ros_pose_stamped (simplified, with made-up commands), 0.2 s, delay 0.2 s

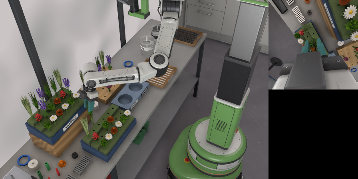R 511 580 1049, 7 20 -98, 94 -34 0, 28. Base. Camera -285 1319 2192, 40 -59 -70, -85 -52 -5
pose: {position: {x: 0.5112, y: 0.5799, z: 1.0491}, orientation: {x: -0.814, y: -0.571, z: -0.089, w: 0.062}}
gripper: {position: 0.0280}
base: {forward: 0.0000, left: 0.0000, turn_left: 0.000}

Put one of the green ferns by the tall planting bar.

pose: {position: {x: 0.5123, y: 0.5941, z: 1.0207}, orientation: {x: -0.812, y: -0.573, z: -0.091, w: 0.065}}
gripper: {position: 0.0261}
base: {forward: 0.0000, left: 0.0001, turn_left: 0.000}
